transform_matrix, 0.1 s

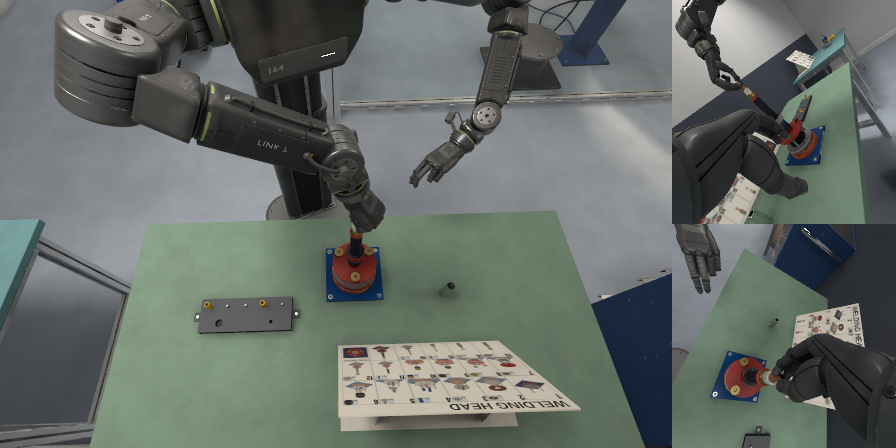R 453 -16 342, -24 -24 -94, 66 67 -34, 0, tips 8 36 103, 21 47 105, 5 46 104, -9 36 47, -18 35 43. L 343 227 201, 10 -37 -93, -24 89 -38, 59, tips 13 -4 104, 20 -75 105, 5 -75 105, -8 -34 56, -18 -33 50. Base. Camera 741 -161 936, -44 15 -89, 37 93 -2
right matrix: -0.711 0.662 -0.236 0.453 0.703 0.669 -0.241 -0.016 -0.001 -0.337 -0.942 0.342; gripper: 0.000; thumb: 0.008 0.036 0.103; index: 0.021 0.047 0.105; middle: 0.005 0.046 0.104; ring: -0.009 0.036 0.047; little: -0.018 0.035 0.043
left matrix: -0.967 -0.236 0.096 0.343 -0.255 0.895 -0.367 0.227 0.000 -0.379 -0.925 0.201; gripper: 0.059; thumb: 0.013 -0.004 0.104; index: 0.020 -0.075 0.105; middle: 0.005 -0.075 0.105; ring: -0.008 -0.034 0.056; little: -0.018 -0.033 0.050
base: 0.000 0.000 0.000

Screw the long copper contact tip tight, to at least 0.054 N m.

right matrix: -0.475 0.826 -0.305 0.452 0.880 0.445 -0.165 -0.016 0.000 -0.346 -0.938 0.341; thumb: 0.015 0.053 0.095; index: 0.018 0.039 0.101; middle: 0.005 0.038 0.100
left matrix: -0.967 -0.236 0.095 0.343 -0.255 0.895 -0.366 0.227 0.001 -0.379 -0.926 0.201; gripper: 0.058; thumb: 0.013 -0.003 0.104; middle: 0.005 -0.074 0.105
